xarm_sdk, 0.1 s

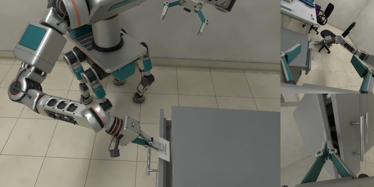R 785 -297 147, 58 57 -58, -41 -41 -81, 0. L 571 6 433, 42 -86 -29, -82 -50 28, 144. Camera 1079 -640 919, -51 44 -73, 65 76 0
right.set_servo_cartesian([785.2, -297.4, 146.9, -125.6, -0.5, -45.2])
right.set_gripper_position(0)
left.set_servo_cartesian([570.7, 5.6, 433.2, 136.4, -66.4, -17.9])
left.set_gripper_position(850)

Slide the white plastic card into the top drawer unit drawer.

right.set_servo_cartesian([783.3, -301.3, 146.9, -135.6, -0.3, -45.2])
right.set_gripper_position(1)
left.set_servo_cartesian([570.8, 5.8, 433.2, 136.5, -66.3, -17.9])
